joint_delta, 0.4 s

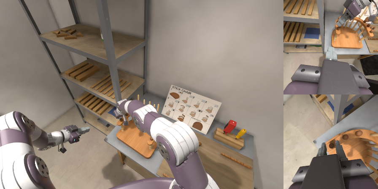R joints -20 45 55 29 0 25 0, 618 13 1019, 40 15 -90, 34 -94 0, 32. L joints 28 40 34 88 -93 -54 20, 512 222 1073, 50 -65 -57, -80 -60 -3, 0. Torso joints 893. Base. Camera 25 -16 1774, 71 -16 -69, -22 -98 0

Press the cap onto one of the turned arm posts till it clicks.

R499514493494498499503468 L499502498498496500503500
